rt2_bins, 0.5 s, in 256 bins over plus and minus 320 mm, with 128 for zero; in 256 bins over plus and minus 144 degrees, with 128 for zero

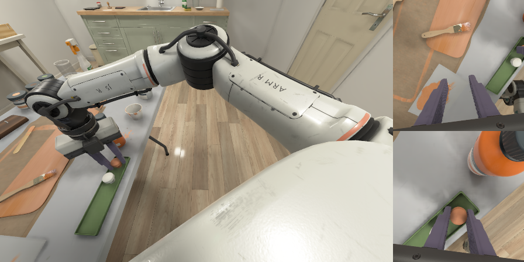R 467 86 27, 0 0 -100, 9 -100 0, 30. L 420 320 205, 0 0 -100, 11 -99 0, 42. Base. Camera 137 -40 437, 57 -34 -75, -51 -86 0

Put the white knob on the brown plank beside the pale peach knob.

0 128 124 144 128 128 133 255 128 111 120 128 128 128 171 128 128 128
